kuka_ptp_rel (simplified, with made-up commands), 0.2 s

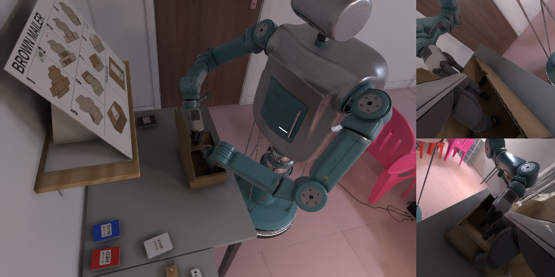R joints 41 44 -46 113 69 -65 -32, 432 -134 55, 9 0 -100, 21 98 2, 21, tips 15 22 124, 15 72 125, 7 44 72. L joints 50 18 -59 91 66 -67 -51, 445 -19 18, 16 -4 -99, 21 98 -1, 25, tips 15 -20 125, 15 -75 126, 6 -44 74. Torso joints 280. Base. Camera 776 473 822, -38 -56 -73, -87 48 9

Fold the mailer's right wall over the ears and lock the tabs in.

R: PTP_REL {A1 0.67, A2 -0.42, A3 -0.61, A4 -0.45, A5 -0.52, A6 -1.42, A7 0.66}
R: GRIP(3.5)
R: SET_thumb({thumb_x 0.9, thumb_y 1.2, thumb_z -0.1})
R: SET_index({index_x 0.8, index_y -2.1, index_z -0.3})
L: GRIP(21.1)
